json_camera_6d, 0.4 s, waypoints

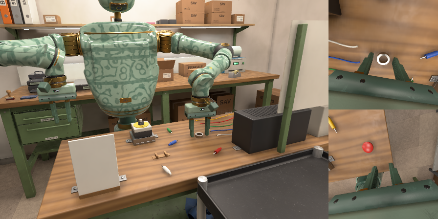R -361 33 708, 2 95 32, -94 13 -31, 30. L 141 93 796, 3 95 31, -99 8 -15, 51. Camera 361, -3 -95 -32
{"right": {"position": [-0.361, 0.033, 0.708], "rotation": [0.332, 0.293, -0.897, -0.943, 0.127, -0.307], "gripper": 0.030}, "left": {"position": [0.141, 0.093, 0.796], "rotation": [0.163, 0.303, -0.939, -0.986, 0.079, -0.146], "gripper": 0.051}}

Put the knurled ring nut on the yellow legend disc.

{"right": {"position": [-0.361, 0.033, 0.708], "rotation": [0.332, 0.293, -0.897, -0.943, 0.128, -0.308], "gripper": 0.030}, "left": {"position": [0.140, 0.099, 0.798], "rotation": [0.163, 0.301, -0.940, -0.986, 0.079, -0.145], "gripper": 0.051}}
